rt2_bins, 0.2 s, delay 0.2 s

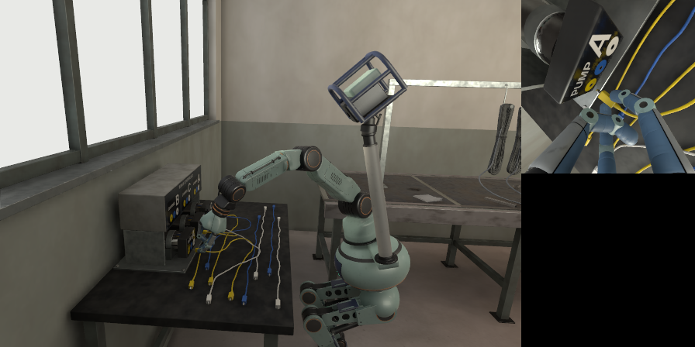R 607 374 57, 44 2 -90, -90 -1 -44, 19, tips 0 29 102, 13 4 149, -10 1 147. Base. Camera 343 1421 599, 5 -97 -24, -100 -6 3

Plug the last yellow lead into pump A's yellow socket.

0 128 128 128 128 128 128 247 128 128 128 128 128 128 128 128 128 128 128 128
